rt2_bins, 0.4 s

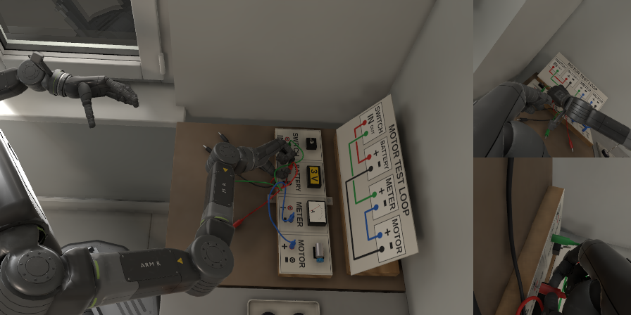R 660 -135 45, 53 -69 -50, 80 59 3, 0, tips 17 35 107, 18 56 109, 6 45 63, -10 43 57, -22 42 51. L 309 166 190, 7 -99 -15, -100 -7 -6, 96, tips 15 12 123, 21 -106 124, 4 -106 125, -13 -107 122, -28 -104 102. Base. Camera 132 -564 1202, 31 40 -86, 84 -54 6

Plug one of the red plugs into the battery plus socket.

0 127 127 118 129 128 128 255 128 128 128 128 128 128 128 128 128 128 128 128 128 128 128 128 128 128 128 128 128 0 128 128 128 128 128 128 128 128 128 128 128 128 128 128 128 128 128 128
